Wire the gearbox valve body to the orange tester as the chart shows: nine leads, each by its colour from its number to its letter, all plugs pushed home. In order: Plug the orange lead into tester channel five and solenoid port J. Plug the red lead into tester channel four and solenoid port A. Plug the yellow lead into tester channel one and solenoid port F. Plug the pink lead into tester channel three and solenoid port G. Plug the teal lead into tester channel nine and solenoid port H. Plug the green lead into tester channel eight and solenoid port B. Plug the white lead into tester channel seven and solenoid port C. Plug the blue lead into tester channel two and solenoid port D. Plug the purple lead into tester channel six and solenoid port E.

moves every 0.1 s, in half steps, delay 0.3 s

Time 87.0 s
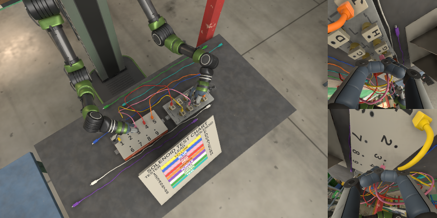C567 R468768329542588524414530540000t500487646i512479598m488507642e394754396 L546766366465588466512468406000t500514646i512522598m488494642e505745463

R498506502 L498506498514500508500
R498510502 L498508498
R498512502 L500510500508500504500
R498514502 L498514502
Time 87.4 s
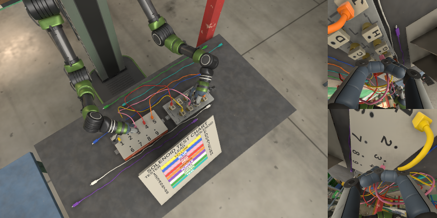C567 R468768329542588524414530540000t500487646i512479598m488507642e394754396 L546767366465588468512470405000t500514646i512522598m488494642e505745463

R500514504 L498514502
R500514504 L498514502
R500512504 L496514502
hold
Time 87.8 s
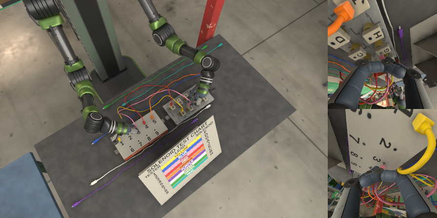C567 R468771329542588524414530540000t500487646i512479598m488507642e394754397 L546768366462588472513475404000t500514646i512522598m488494642e507742461

hold
hold
hold
Lm500511495
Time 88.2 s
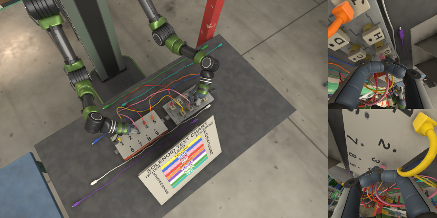C567 R468772329542588524414531540000t500486646i512479598m488507642e394754397 L546770366462588472513474404000t500514646i512522598m488494641e507743461

Lt500481493m500515492
hold
Lm500515491
Lt500484494m500517491
Lm500518490
